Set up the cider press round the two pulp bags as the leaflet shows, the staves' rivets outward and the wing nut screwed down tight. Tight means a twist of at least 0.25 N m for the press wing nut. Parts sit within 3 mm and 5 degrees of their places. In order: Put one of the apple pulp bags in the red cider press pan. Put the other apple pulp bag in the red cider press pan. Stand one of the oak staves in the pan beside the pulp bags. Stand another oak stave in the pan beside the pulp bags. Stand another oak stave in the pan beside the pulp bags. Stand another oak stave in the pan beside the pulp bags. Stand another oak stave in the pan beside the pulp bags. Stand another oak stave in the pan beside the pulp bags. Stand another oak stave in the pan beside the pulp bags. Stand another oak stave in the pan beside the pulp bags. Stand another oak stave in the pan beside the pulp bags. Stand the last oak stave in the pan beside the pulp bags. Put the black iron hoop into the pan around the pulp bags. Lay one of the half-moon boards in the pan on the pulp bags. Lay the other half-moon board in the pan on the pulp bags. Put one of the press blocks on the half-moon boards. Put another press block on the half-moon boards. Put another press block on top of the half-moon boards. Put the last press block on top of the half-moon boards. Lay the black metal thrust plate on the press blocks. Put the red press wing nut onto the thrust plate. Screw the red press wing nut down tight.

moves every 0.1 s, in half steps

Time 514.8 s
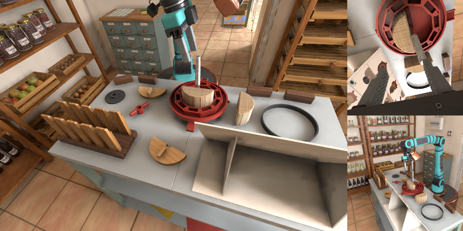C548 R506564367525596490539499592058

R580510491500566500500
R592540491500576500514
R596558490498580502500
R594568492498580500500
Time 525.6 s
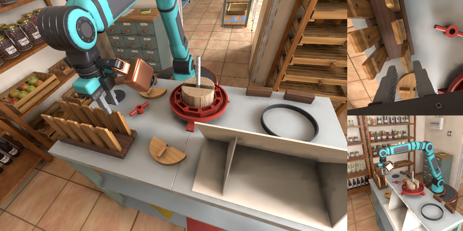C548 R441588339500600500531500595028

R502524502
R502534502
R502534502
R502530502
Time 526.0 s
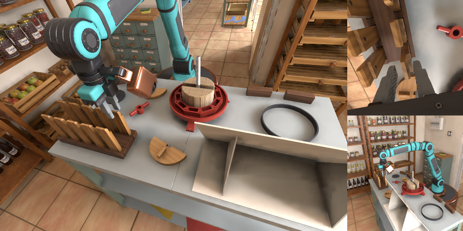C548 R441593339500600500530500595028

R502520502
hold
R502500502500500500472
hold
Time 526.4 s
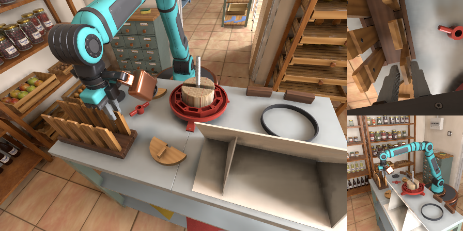C548 R441596339500600500530500595010

hold
hold
R500488502
R500472502
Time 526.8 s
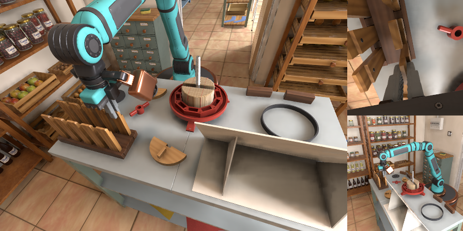C548 R441595339500600500530500595008

R504444504
R511412509500502500500
R525388523500506502500
R542376540500510502500
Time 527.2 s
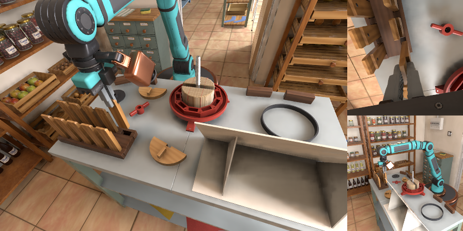C548 R443581341500600500532500595008

R566384558500516500500
R585398575500518500500
R597418586500522500500
R606436592500524500500
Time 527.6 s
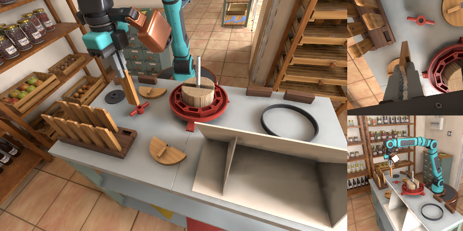C548 R457565353499600500542500591008

R610450596500526500500
R614460597500526498500
R618468595500526498500
R620474593500526498500
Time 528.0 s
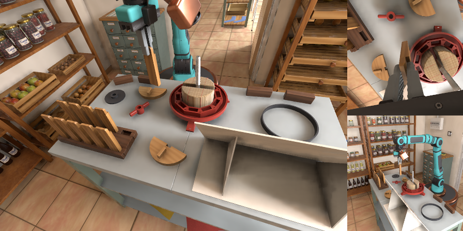C548 R476559369500600500556500583008

R625480587500526500500
R631486578500526500500
R636496568500526500500
R640508556500526498500
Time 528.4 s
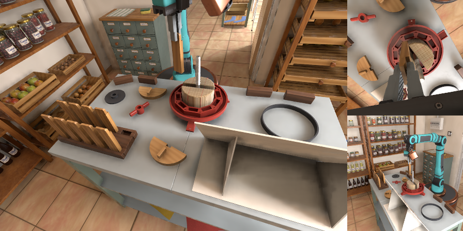C548 R497557382499600500568501574008

R641524542500526498500
R642538528500524498500
R629560514500522498500
R609582506500520498500
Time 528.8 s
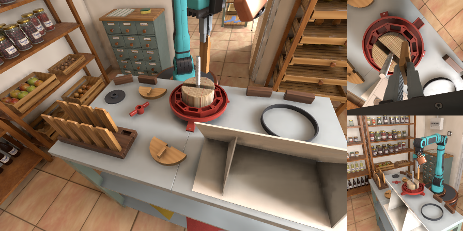C548 R520564387499600500577501563008

R574588500500516498500
R538576496
R512552493
R500526496
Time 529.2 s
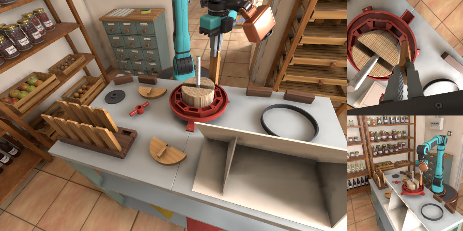C548 R527577386500600500581500559008

hold
hold
hold
R498510500
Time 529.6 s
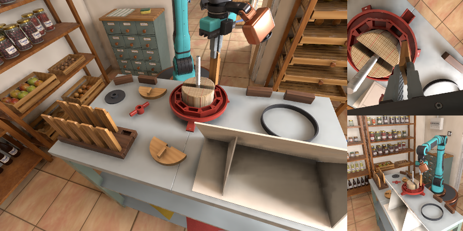C548 R527577386500600500581500559008

R496522498498500500500
R496530498
R498528500
R500528502
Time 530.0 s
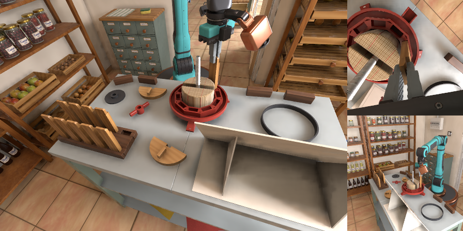C548 R527582385500600499581500559008

R500530502
R500528502
R498522502
R498512502
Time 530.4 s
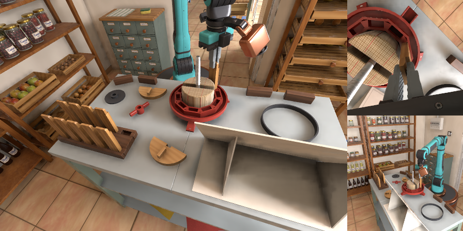C548 R527587385500600499581500559008

hold
R500502502
hold
hold
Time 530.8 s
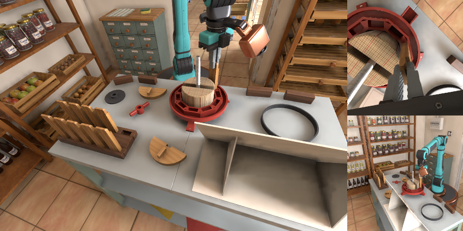C548 R527587385500600499581500559008

R500502502500500500520
hold
hold
hold
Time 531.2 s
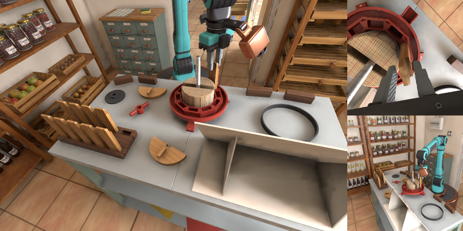C548 R527588385500600499581500559028

R498486502
R498470502
R496440500
R490410499500498500500
